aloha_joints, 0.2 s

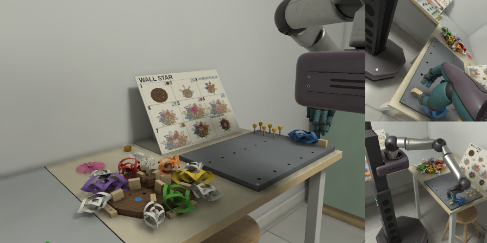R joints 34 92 -61 60 -104 -101 -1, 331 -398 62, 0 0 -100, 0 100 0, 25, tips 15 27 124, 23 67 125, 7 66 125, -10 40 66, -21 39 60. Torso joints 836. Base. Camera -92 581 339, 74 -62 -24, -65 -76 -3
[0.591, 1.613, -1.073, 1.042, -1.809, -1.770, -0.019, 0.26, 0.015, 0.027, 0.124, 0.023, 0.067, 0.125, 0.007, 0.066, 0.125, -0.010, 0.040, 0.066, -0.021, 0.039, 0.060, 0.836, 0.000, 0.000, 0.000]

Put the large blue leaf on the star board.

[0.588, 1.612, -1.072, 1.048, -1.808, -1.768, -0.022, 0.26, 0.015, 0.027, 0.124, 0.023, 0.067, 0.125, 0.007, 0.067, 0.125, -0.010, 0.041, 0.065, -0.021, 0.039, 0.060, 0.836, 0.000, 0.000, 0.000]
